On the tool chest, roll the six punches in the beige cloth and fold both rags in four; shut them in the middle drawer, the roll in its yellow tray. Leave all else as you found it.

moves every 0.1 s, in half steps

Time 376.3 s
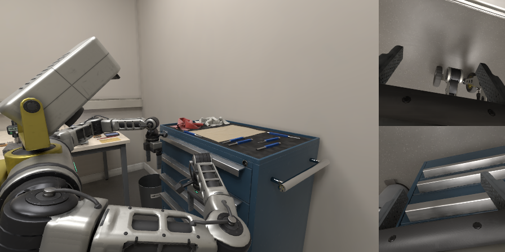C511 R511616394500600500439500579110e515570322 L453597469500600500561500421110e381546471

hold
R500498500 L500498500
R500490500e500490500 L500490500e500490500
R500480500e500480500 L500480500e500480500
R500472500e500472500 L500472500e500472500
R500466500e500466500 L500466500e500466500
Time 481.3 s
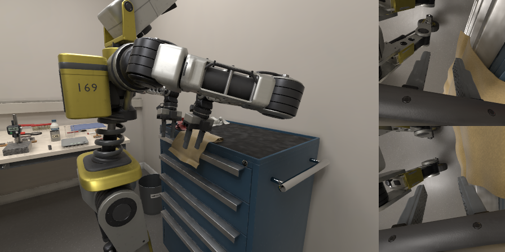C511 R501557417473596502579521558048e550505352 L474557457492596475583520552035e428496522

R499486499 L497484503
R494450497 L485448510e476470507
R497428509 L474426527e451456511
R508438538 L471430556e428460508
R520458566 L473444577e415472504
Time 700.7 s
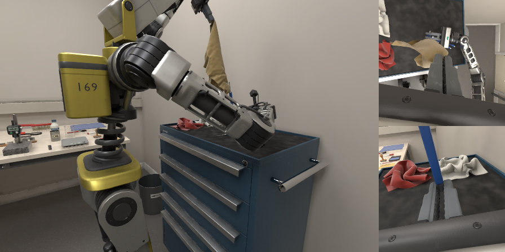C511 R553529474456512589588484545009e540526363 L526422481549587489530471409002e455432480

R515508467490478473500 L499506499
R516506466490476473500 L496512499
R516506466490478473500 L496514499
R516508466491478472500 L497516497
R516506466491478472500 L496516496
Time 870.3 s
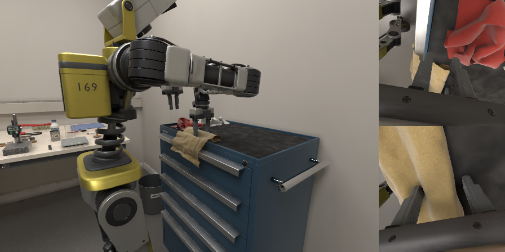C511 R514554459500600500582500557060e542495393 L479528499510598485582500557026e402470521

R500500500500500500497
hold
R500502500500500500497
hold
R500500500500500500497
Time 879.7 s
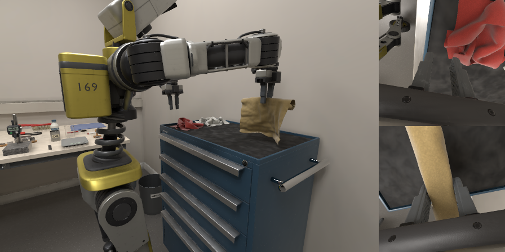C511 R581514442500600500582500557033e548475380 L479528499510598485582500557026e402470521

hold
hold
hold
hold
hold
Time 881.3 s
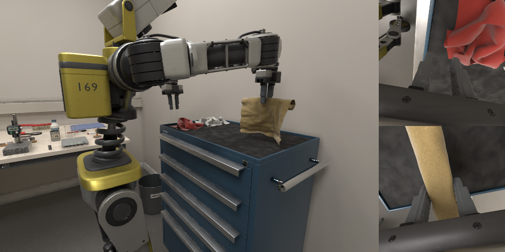C511 R581514442500600500582500557033e548475380 L479528499510598485582500557026e402470521

hold
hold
hold
hold
R499508499
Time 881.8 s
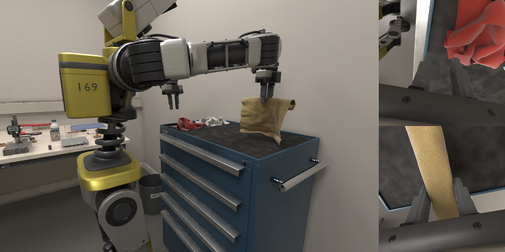C511 R581515442500600500582500557033e548475380 L479528499510598485582500557026e402470521

R499520499
R500526500
R499524499
R490520493
R481514488
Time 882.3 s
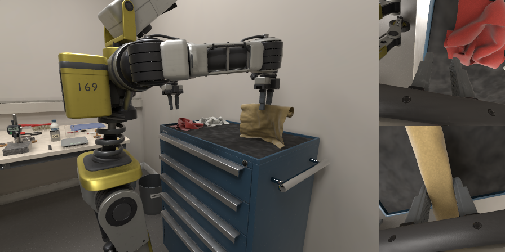C511 R580522441500600500582500557033e549478377 L479528499510598485582500557026e402470521

R477510483
R477510483
R476512485
R476512485
R473518482
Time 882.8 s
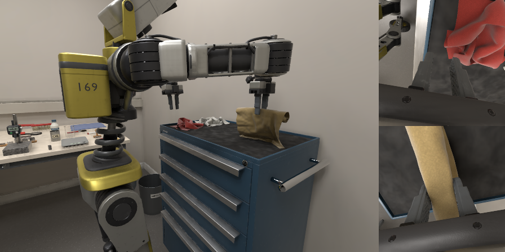C511 R573526437500600500582500557033e551481369 L479528499510598485582500557026e402470521

R468524478
R467528477
R467526477
R467526477
R466526478
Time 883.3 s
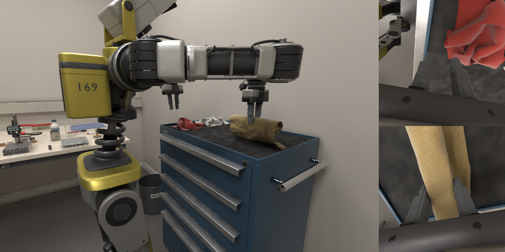C511 R564534431500600500582500557033e552485360 L479528499510598485582500557026e402470521

R467526477
R467526477
R471524481
R476522482
R479518485
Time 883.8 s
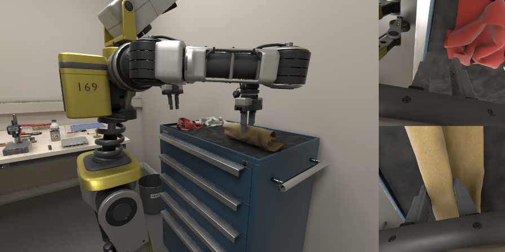C511 R557542425500600500582500557033e552489354 L479528499510598485582500557026e402470521

R479518485
R477520486
R479520485
R479520485
R480518486
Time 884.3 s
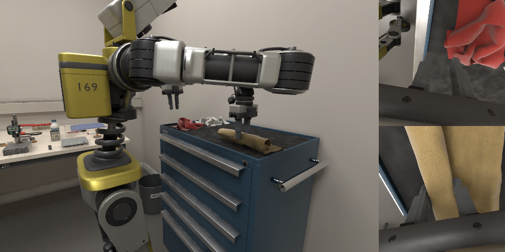C511 R551548421500600500582500557033e552492349 L479528499510598485582500557026e402470521

R483514489
R484510490
R486510492
R489508492
R494504494e500494494
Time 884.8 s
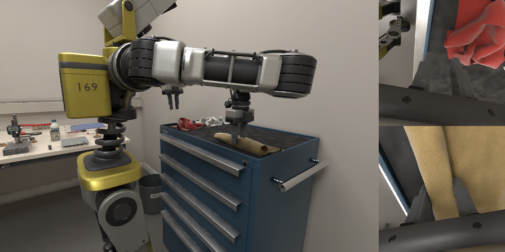C511 R547552419500600500582500557033e551494347 L479528499510598485582500557026e402470521

hold
hold
hold
hold
hold
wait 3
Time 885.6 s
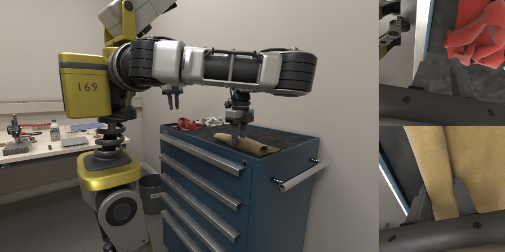C511 R547552419500600500582500557033e551493347 L479528499510598485582500557026e402470521

hold
hold
hold
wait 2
R497498500
R496502499
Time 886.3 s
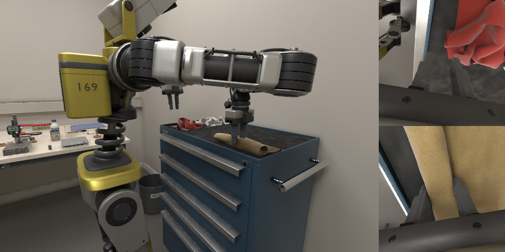C511 R547552419500600500582500557033e551493347 L479528499510598485582500557026e402470521

R496504496
R496504496
R497504497
R499504499
R499504499
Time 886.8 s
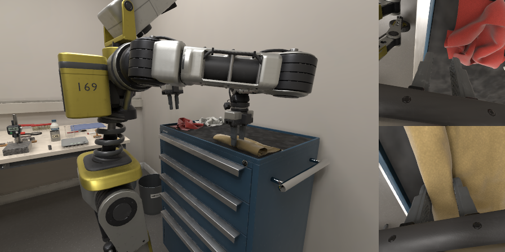C511 R546553418500600500582499557033e551493346 L479528499510598485582500557026e402470521

R497506497
hold
hold
hold
hold
hold
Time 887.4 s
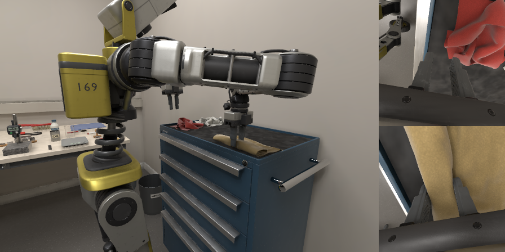C511 R546553418500600501582500557033e551494346 L479528499510598485582500557026e402470521

hold
hold
R500504500500500500519
hold
hold
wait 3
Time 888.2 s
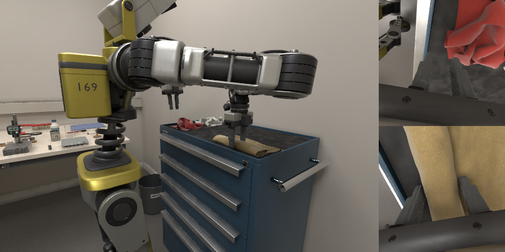C511 R546554418500600500582500557052e551494346 L479528499510598485582500557026e402470521

R500492500
R500480500
R500470500
R500468500
R500470500
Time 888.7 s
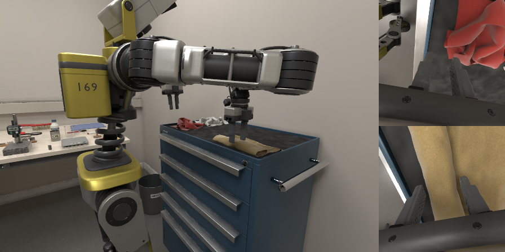C511 R546549418500600501582500557052e551492346 L479528499510598485582500557026e402470521

R500470500
R501476501
R500488500
hold
hold
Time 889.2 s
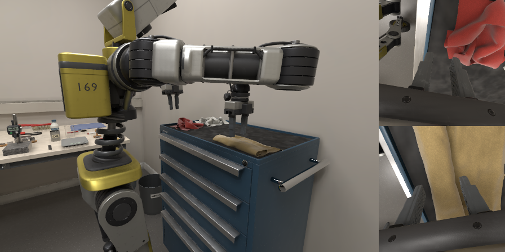C511 R546544418500600500582500557052e551490346 L479528499510598485582500557026e402470521

R524498493503500503473 L534504480
R548496485506500506500 L567510456
R559496479510500507500 L583514446e599468495
R558496481510500507500 L581514448
R556494482510500507500 L577512449
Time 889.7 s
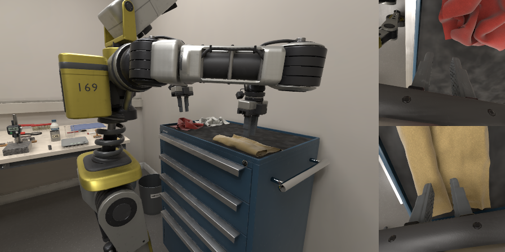C511 R557543414496600506582500557025e550490339 L495530489510599486582500557026e422464520

R555494483510500507500 L577512449
R556494482509500506500 L580512449
R553496482509500506500 L580512449
R545504488 L578512448e587496462
R537512494 L578514448
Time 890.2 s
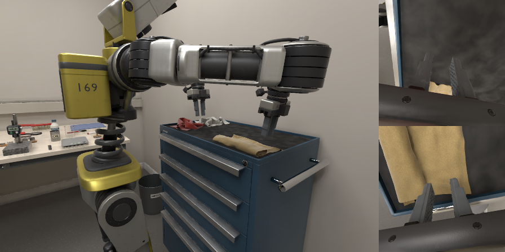C511 R572542410490598514582500557025e549491336 L516534475509598485582501557026e447463513

R532516495 L578514451501500499500
R530516495 L578514451
R518512498 L577512449
L574512449
L560516458
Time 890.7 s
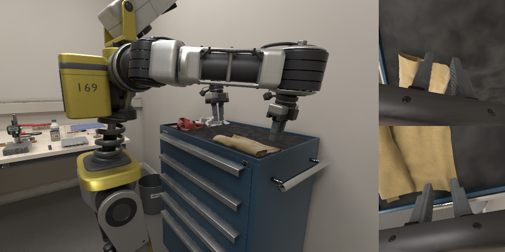C511 R578545409490599514582500557025e549492338 L537537461509599486582500557026e468467499

L545520465
L535522470
L532524470
L535522470
L532520470
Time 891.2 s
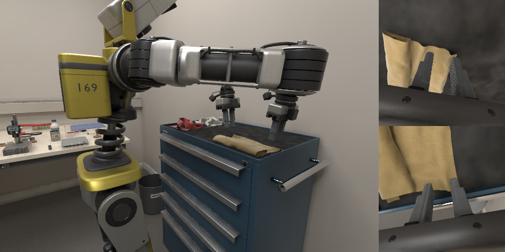C511 R577545409490599514582500557025e549492338 L547543452510599486582500557026e477474488

L518514481
L506506494
hold
hold
R504516501 L504514501
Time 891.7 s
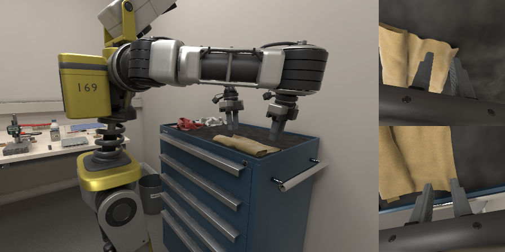C511 R577545409490599514582500557025e549492338 L550545449510599486582500557026e479475485

R506530503 L507530504
R506538506 L509538503
R506534506 L509534503
R503524503 L504524501
R501514501 L501514501
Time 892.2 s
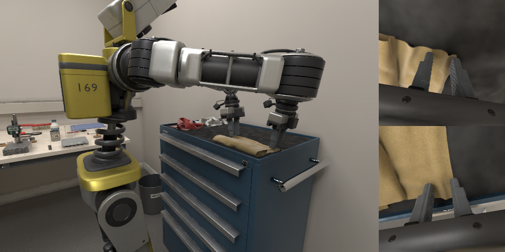C511 R579553410490599514582500557025e549495339 L552553450510599486582500557026e481481483

R500510500 L500510500
R500510500 L500510500
hold
hold
hold
R500504500501500501497 L500502500500500500497
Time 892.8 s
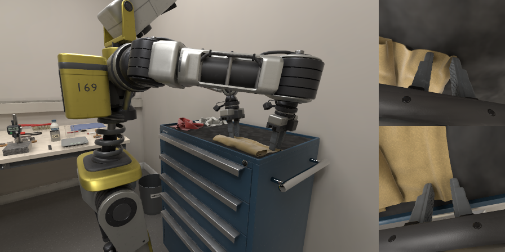C511 R579555410490599514582500557025e549496339 L551555450510598486582500557026e481482483

R499504499 L500502500500500500496
R499504499500500500497
L500502500500500500497
R500504500499500501497
L500502500500500500497
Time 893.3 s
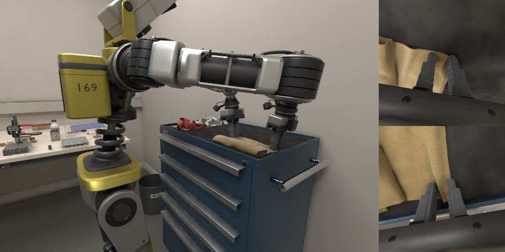C511 R579555410490598514582500557017e549496339 L551555450510598486582499557019e481482484

R500504500500500500497
L500502500500500500497
R500504500500500500497
L500502500499500501497
R500504500500500500497
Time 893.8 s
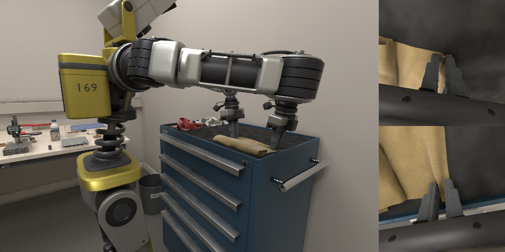C511 R579555410490598514582500557011e549496339 L551555450510598486582500557010e481482484

L500502500500500500497
R501504499499500501497
L500502503501500501497
hold
L500502500500500500500
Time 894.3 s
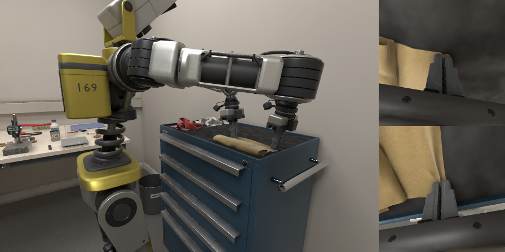C511 R579555410490598514582500557002e549496340 L551555450510599486582500557002e481482483

R499504499
hold
L500502500500500500508
R500504497500500500500
L499502499500500500508
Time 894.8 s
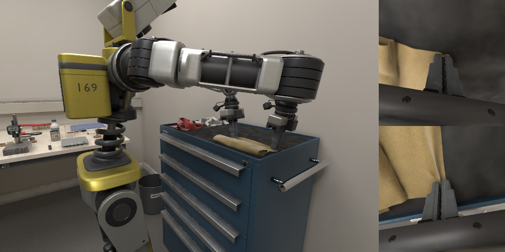C511 R579555410490598514582500557002e549496339 L551555450510598486582500557003e481482484

hold
R497504497
hold
hold
L499502499
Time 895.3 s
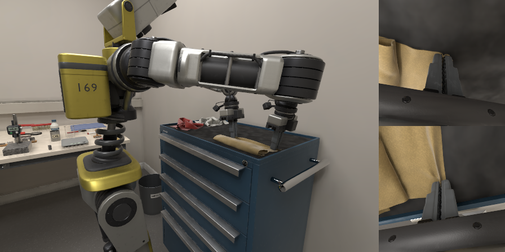C511 R578555410490598514582500557002e549496339 L551555450510598486582500557003e481481484

R499504499
R497504497
hold
L497502500
hold
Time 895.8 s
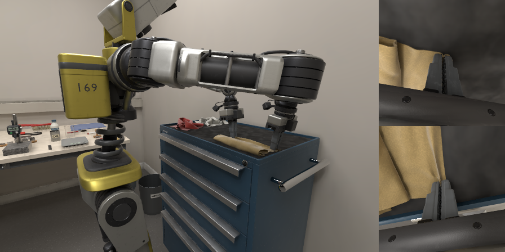C511 R578555410490598514582500557002e549496338 L550555449510598486582500557003e481481484

hold
hold
R497492497e501488499 L499490499
R494478497 L496476499e496474501
R494468497 L494468500e497474503
R494468497 L493468499
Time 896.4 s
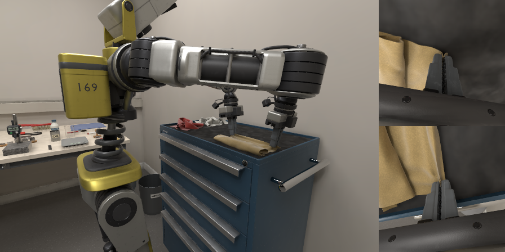C511 R577551409490598514582500557002e549493337 L550550449510598486582500557003e480477485

R491472494 L490468493
R487472490 L487468490
R484470488 L484470488
R483470486 L483470486
R483476486501500499500 L480474486501500499500
